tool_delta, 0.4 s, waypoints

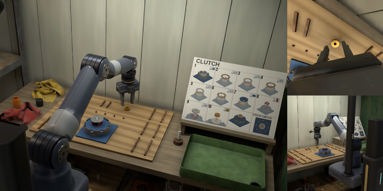R -28 882 1493, 1 100 1, 88 -1 48, 44. Base. Camera 938, 3 49 87, 100 -6 0

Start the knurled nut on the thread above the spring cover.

R497499529500500500500 B500500500
